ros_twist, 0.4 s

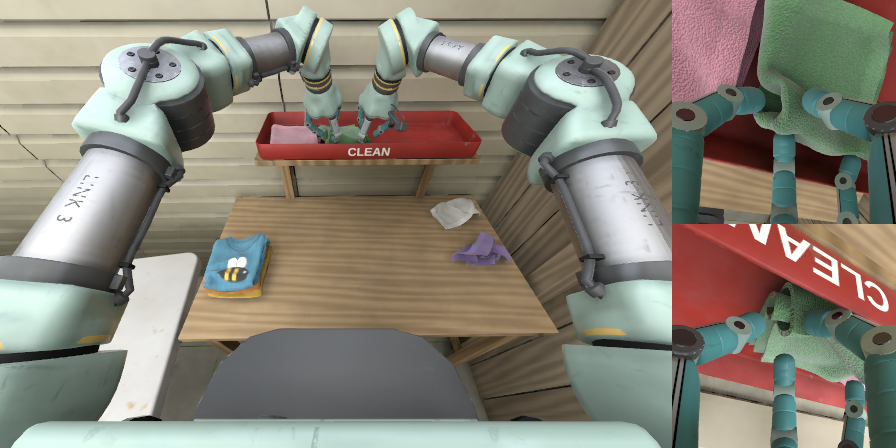R 722 -90 400, 41 12 -91, -4 99 11, 33, tips 0 -24 147, 22 12 147, -21 12 147. L 724 18 401, 41 -12 -91, 76 -50 41, 32, tips 0 24 147, 21 -12 147, -21 -12 147. Base. Head 0 48. Camera 107 0 700, 66 0 -75, 0 -100 0

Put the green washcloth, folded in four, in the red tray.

right_twist: {linear: {x: -0.002, y: -0.004, z: 0.045}, angular: {x: 0.00, y: 0.05, z: 0.00}}
right_gripper: {position: 0.032}
right_thumb: {thumb_x: 0.000, thumb_y: 0.000, thumb_z: 0.000}
right_index: {index_x: -0.004, index_y: 0.000, index_z: -0.001}
right_middle: {middle_x: 0.000, middle_y: 0.000, middle_z: 0.000}
left_twist: {linear: {x: -0.003, y: -0.001, z: 0.045}, angular: {x: 0.00, y: 0.03, z: -0.02}}
left_gripper: {position: 0.033}
left_thumb: {thumb_x: 0.000, thumb_y: 0.000, thumb_z: 0.000}
left_index: {index_x: 0.000, index_y: 0.000, index_z: 0.000}
left_middle: {middle_x: 0.000, middle_y: 0.000, middle_z: 0.000}
cmd_vel: {linear: {x: 0.000, y: 0.000}, angular: {z: 0.000}}
head: {pan: 0.00, tilt: 0.00}
